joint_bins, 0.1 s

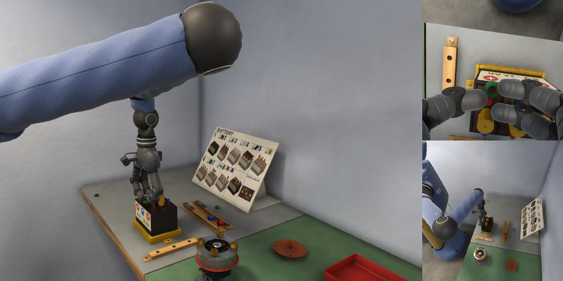R joints 122 54 -121 134 -75 10 89, 551 -296 142, -1 0 -100, 22 98 0, 7, tips 0 -18 159, 15 15 161, -15 9 159. Torso joints 683. Base. Camera -54 -1042 558, 76 61 -23, 63 -78 1

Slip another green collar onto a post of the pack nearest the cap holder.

128 128 128 118 127 130 131 0 128 128 128 128 128 128 128 128 128 128 128 128 128
